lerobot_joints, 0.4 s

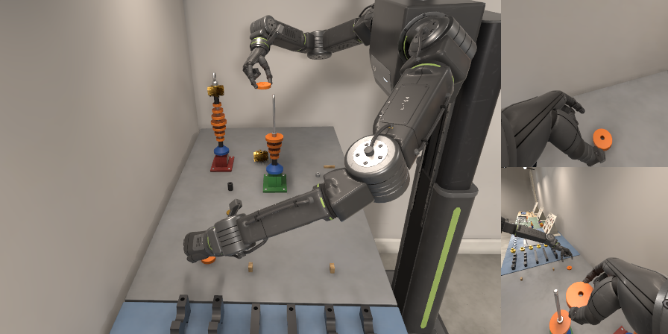R joints 49 54 -42 114 97 -67 20, 447 -113 344, -37 44 -82, 77 64 0, 27, tips 12 12 104, 12 67 105, 6 37 53, -9 35 47, -18 35 43. L joints 43 49 -64 55 127 -32 -25, 588 322 70, -1 -58 -81, -100 2 0, 44, tips 13 0 105, 13 -78 106, 5 -37 62, -9 -33 56, -18 -33 51. Torso joints 840. Base. Camera 412 975 663, 7 -87 -49, -100 -5 -4
{"right_j1.pos": 49.2, "right_j2.pos": 53.5, "right_j3.pos": -41.8, "right_j4.pos": 114.4, "right_j5.pos": 96.9, "right_j6.pos": -67.4, "right_j7.pos": 19.9, "right_grip.pos": 34, "right_thumb_x.pos": 12.2, "right_thumb_y.pos": 12.3, "right_thumb_z.pos": 104.4, "right_index_x.pos": 12.3, "right_index_y.pos": 67.2, "right_index_z.pos": 105.1, "right_middle_x.pos": 5.6, "right_middle_y.pos": 37.4, "right_middle_z.pos": 52.5, "right_ring_x.pos": -8.9, "right_ring_y.pos": 35.4, "right_ring_z.pos": 47.3, "right_little_x.pos": -18.1, "right_little_y.pos": 34.8, "right_little_z.pos": 42.9, "left_j1.pos": 43.0, "left_j2.pos": 48.6, "left_j3.pos": -64.3, "left_j4.pos": 54.7, "left_j5.pos": 127.0, "left_j6.pos": -32.1, "left_j7.pos": -25.5, "left_grip.pos": 55, "left_thumb_x.pos": 13.1, "left_thumb_y.pos": -0.3, "left_thumb_z.pos": 104.5, "left_index_x.pos": 13.1, "left_index_y.pos": -78.2, "left_index_z.pos": 105.7, "left_middle_x.pos": 5.1, "left_middle_y.pos": -36.7, "left_middle_z.pos": 62.0, "left_ring_x.pos": -8.5, "left_ring_y.pos": -33.4, "left_ring_z.pos": 55.9, "left_little_x.pos": -18.2, "left_little_y.pos": -32.5, "left_little_z.pos": 50.5, "t1.pos": 839.6, "forward.pos": 0.0, "left.pos": 0.0, "turn_left.pos": 0.0}

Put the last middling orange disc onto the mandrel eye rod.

{"right_j1.pos": 49.0, "right_j2.pos": 53.6, "right_j3.pos": -41.7, "right_j4.pos": 114.5, "right_j5.pos": 96.9, "right_j6.pos": -67.2, "right_j7.pos": 19.8, "right_grip.pos": 15, "right_thumb_x.pos": 12.8, "right_thumb_y.pos": 25.5, "right_thumb_z.pos": 102.4, "right_index_x.pos": 13.5, "right_index_y.pos": 54.6, "right_index_z.pos": 103.3, "right_middle_x.pos": 5.6, "right_middle_y.pos": 37.4, "right_middle_z.pos": 52.4, "right_ring_x.pos": -9.0, "right_ring_y.pos": 35.5, "right_ring_z.pos": 47.0, "right_little_x.pos": -17.7, "right_little_y.pos": 34.9, "right_little_z.pos": 43.0, "left_j1.pos": 42.1, "left_j2.pos": 45.5, "left_j3.pos": -62.4, "left_j4.pos": 49.7, "left_j5.pos": 127.5, "left_j6.pos": -33.3, "left_j7.pos": -29.0, "left_grip.pos": 56, "left_thumb_x.pos": 13.1, "left_thumb_y.pos": 0.2, "left_thumb_z.pos": 104.4, "left_index_x.pos": 13.1, "left_index_y.pos": -78.3, "left_index_z.pos": 105.7, "left_middle_x.pos": 5.1, "left_middle_y.pos": -36.7, "left_middle_z.pos": 62.1, "left_ring_x.pos": -8.5, "left_ring_y.pos": -33.4, "left_ring_z.pos": 55.8, "left_little_x.pos": -18.0, "left_little_y.pos": -32.5, "left_little_z.pos": 50.5, "t1.pos": 839.6, "forward.pos": 0.0, "left.pos": 0.1, "turn_left.pos": 0.0}
